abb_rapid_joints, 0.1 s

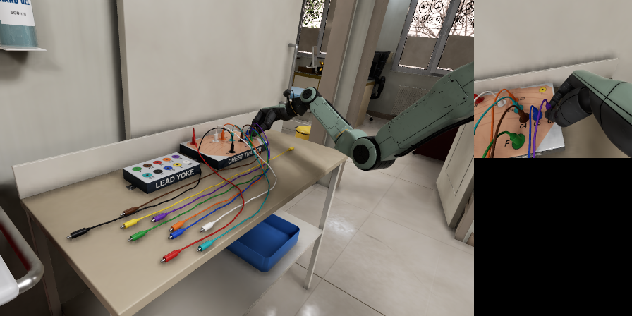R joints 9 32 80 35 -73 13, 785 65 62, 5 65 -76, 99 -10 -2, 0, tips 21 44 149, 22 69 150, 8 54 76, -14 52 68. Torso joints 549. Base. Camera -114 749 424, 76 -52 -40, -53 -85 9
MoveAbsJ [8.6,31.6,79.8,35.0,-72.8,13.1], vmax, fine, tool0;
g_MoveTo 0.0;
Set_thumb [20.5,44.2,148.5];
Set_index [22.3,68.9,149.6];
Set_middle [8.0,54.1,76.1];
Set_ring [-13.6,51.7,67.6];
Set_torso [548.5];
Set_base [0.0,0.0,0.0];

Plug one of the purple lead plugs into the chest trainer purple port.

MoveAbsJ [8.5,31.5,79.3,34.8,-72.6,12.8], vmax, fine, tool0;
Set_thumb [22.0,61.1,142.6];
Set_index [24.6,53.1,143.8];
Set_middle [8.0,54.1,75.9];
Set_ring [-13.6,51.8,67.6];
